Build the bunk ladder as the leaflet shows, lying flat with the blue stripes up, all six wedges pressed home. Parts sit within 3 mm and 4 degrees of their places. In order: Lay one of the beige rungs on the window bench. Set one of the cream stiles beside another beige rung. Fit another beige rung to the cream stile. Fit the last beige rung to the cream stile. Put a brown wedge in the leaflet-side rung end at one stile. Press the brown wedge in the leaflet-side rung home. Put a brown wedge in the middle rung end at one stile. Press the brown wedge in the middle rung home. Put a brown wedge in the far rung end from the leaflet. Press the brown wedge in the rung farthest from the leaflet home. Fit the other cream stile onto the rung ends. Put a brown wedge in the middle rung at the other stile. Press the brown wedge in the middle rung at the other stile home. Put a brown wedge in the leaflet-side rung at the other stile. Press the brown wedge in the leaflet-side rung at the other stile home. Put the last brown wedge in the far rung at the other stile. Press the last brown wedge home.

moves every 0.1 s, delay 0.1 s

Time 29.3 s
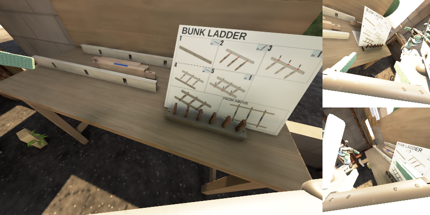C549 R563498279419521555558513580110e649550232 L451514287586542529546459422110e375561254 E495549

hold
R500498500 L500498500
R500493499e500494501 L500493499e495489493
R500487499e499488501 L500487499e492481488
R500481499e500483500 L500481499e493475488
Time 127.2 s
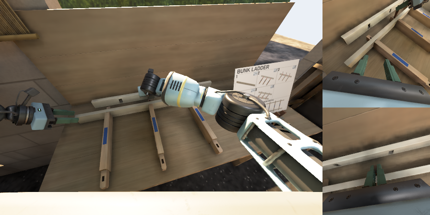C548 R486604376485577562598501522006e559557301 L406595326550571550570500429045e357543226 E500548

R501517498
R501520498499500500500
R501516499
hold
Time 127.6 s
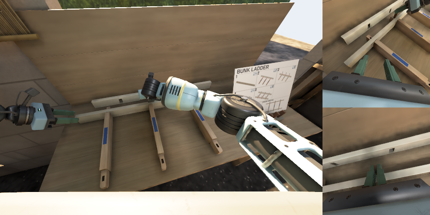C548 R486609375485576563598501522006e559560300 L406595326550571550570500429045e357543226 E500548

hold
R500504499
R500501499499500500512
hold
R500500500
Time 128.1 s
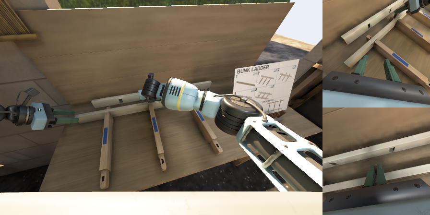C548 R486609375485577563597501522018e559560300 L406595326550571549570500429045e357543226 E500548

hold
R500498500
R500493501
R500487501e499489503
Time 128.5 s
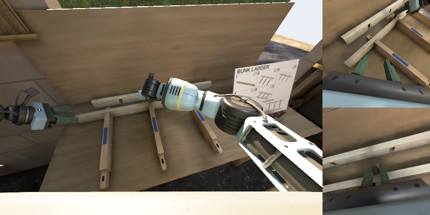C548 R486609375485577562597501522018e559560300 L406595326550571550570500429045e357543226 E500548

R500484501
R500484502
R500490501
R500493501
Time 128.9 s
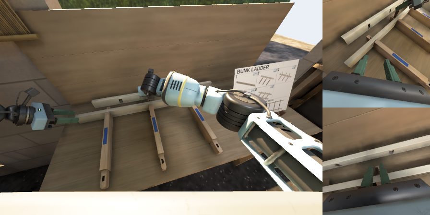C548 R486602376485577562598501522018e559556301 L406595326550571550570500429045e357543226 E500548

hold
hold
R500501500500501500481
hold
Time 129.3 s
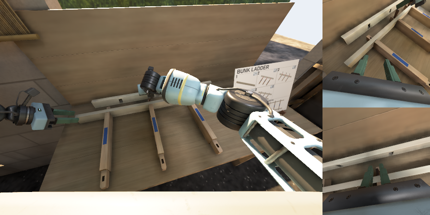C548 R486601376485577562598501522018e559555301 L406595326550571550570500429045e357543226 E500548

hold
hold
hold
R500503500
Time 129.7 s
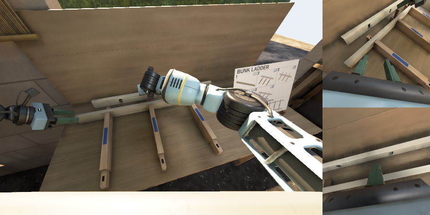C548 R486601376486577562598501521000e559555301 L406595326550571550570500429045e357543226 E500548

R500507499
R500510497
R501511495
R501516495
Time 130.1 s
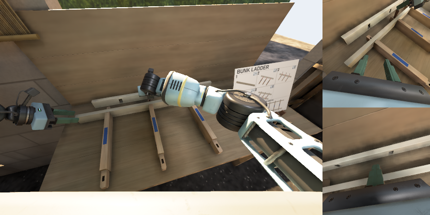C548 R485603375485576563598501521000e560557301 L406595327550571550570500429045e357543226 E500548

R502521497498500499500
R502525497
R502526497
R502524497497500499500
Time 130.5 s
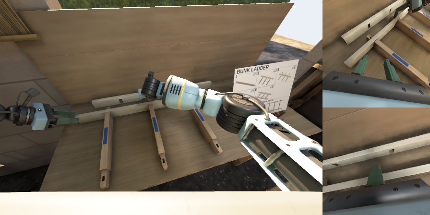C548 R485607375485575564598501522000e559559301 L406595327550571550570500429045e357543226 E500548

R502523498
R502523498
hold
hold
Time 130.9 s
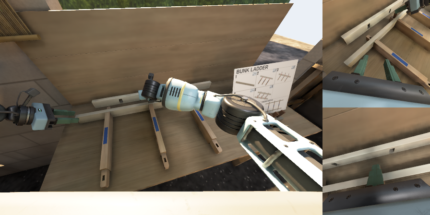C548 R485608376485574565598501522000e559560301 L405595327550571550570500429045e357543227 E500548

hold
R501511498
R502501498
R509492495
R520485491498500500528
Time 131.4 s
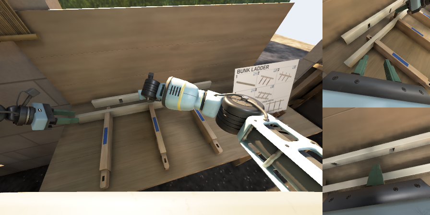C548 R486607374485576563598501522000e561559300 L406595326550571549570500429045e357543226 E500548

R534482489
R545486486
R551489486500500500500
R553491486e555492490
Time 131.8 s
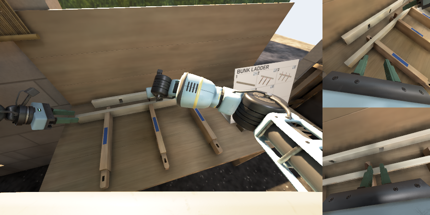C548 R499601370485577562598501522027e576557301 L406595326550571550570500429045e357543226 E500548

R553493485
R553493485
R553496485500500500500
R553496486
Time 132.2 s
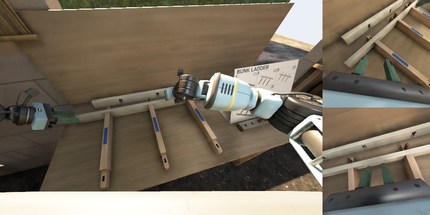C548 R522598363485576563598501522028e599555295 L406595327550571550570500429045e357543226 E500548

R554497486e547494472
R553497487500499500500e545492469
R553498487e541493466
R553499486e539493463
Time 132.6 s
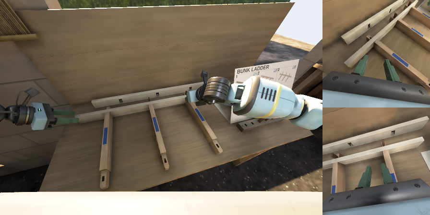C548 R545595357485576564597501523028e620552282 L406595326550571550570500429045e357543226 E500548

R553500486501500500500e535493461
R553500487
R553499487
R553501486
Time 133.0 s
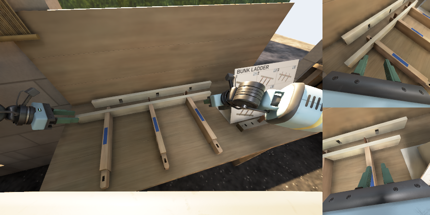C548 R571595350484575565597500523028e638549261 L406595327550571550570500429045e357543226 E500548

R553501486
R553502487
R553503487501500500500
R553504487
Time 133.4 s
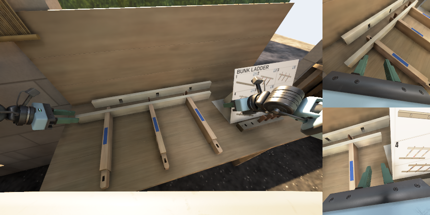C548 R595596344484575565597500523028e646546242 L406595327550571550570500429045e357543226 E500548

R553504487
R552505487
R553507487
R553509487501499500500
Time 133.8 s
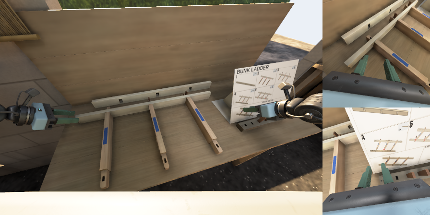C548 R615597339484574565597500523028e649544231 L406595327550571550570500429045e357543226 E500548

R551512487
R547515488
R535517491500500500500
R521517494
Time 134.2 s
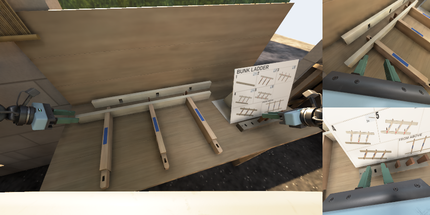C548 R639603333484573566597500524028e649541222 L406595327550571550570500429045e357543226 E500548

R509511498
hold
R500500500
hold
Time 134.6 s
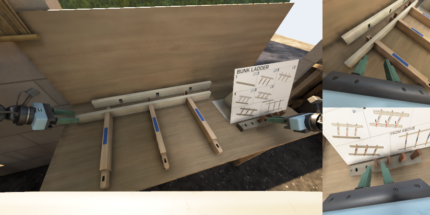C548 R643607331484573566597500524028e650542223 L406595327550571550570500429045e357543226 E500548

R500501501500500500493
R498505506
R496509510
R496511513
R497512513501500500500
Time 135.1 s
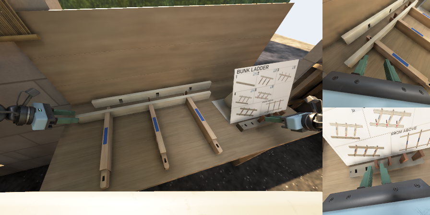C548 R642609334483573566597500524021e649543225 L406595327550571550570500429045e357543226 E500548

R497511511
R498509507
R499505504
hold
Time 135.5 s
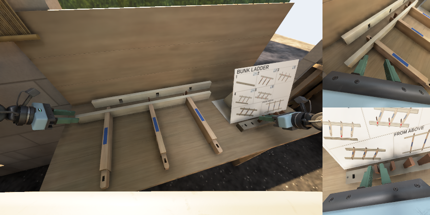C548 R641614339483573566597500524021e649546231 L406595327550571550570500429045e357543226 E500548

hold
R500499500500500500479
hold
R500500500
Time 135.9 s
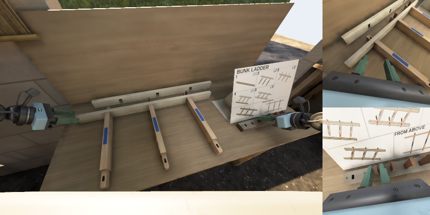C548 R641613339483573566597500524007e649546231 L406595327550571550570500429045e357543226 E500548

hold
hold
hold
R500491500
R499480500
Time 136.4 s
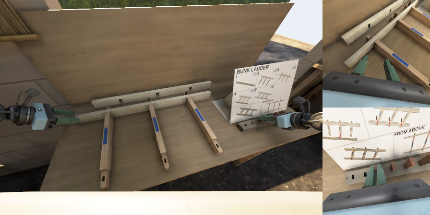C548 R641613339483573566597500524006e649546231 L406595327550571550570500429045e357543226 E500548

R494473499500501500500
R486472498500502500500
R471476497499503500500
R459481497499505500500
